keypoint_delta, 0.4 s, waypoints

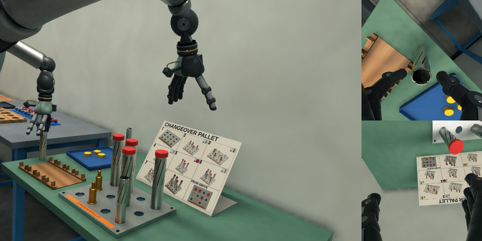R 49 98 910, 23 94 26, -75 0 66, 126, tips 0 -75 145, 23 74 147, 0 74 147, -23 74 147. L -618 375 1391, -1 100 1, 2 -1 100, 46, tips 0 32 144, 23 -101 131, 0 -31 146, -23 -102 130. Base. Camera 524, 2 18 98, 99 -12 0

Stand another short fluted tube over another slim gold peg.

R500500500i500500500m500500500 L500508499499501480499501521t500489500i500497497m500512500r500501501 B500500500
